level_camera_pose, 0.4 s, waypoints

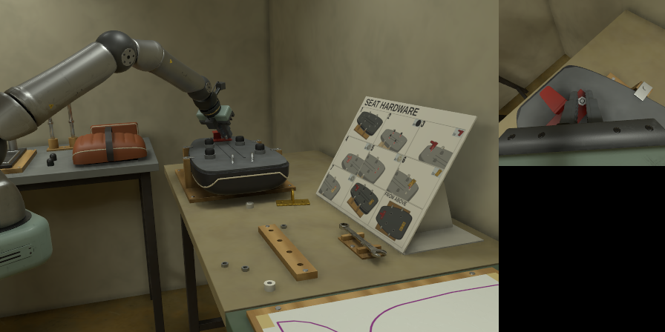R -90 296 1623, 31 75 58, 89 -1 -46, 12. Base. Camera 418, -1 25 97, 100 4 0
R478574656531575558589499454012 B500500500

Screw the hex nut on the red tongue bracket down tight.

R477574656556575534552499415022
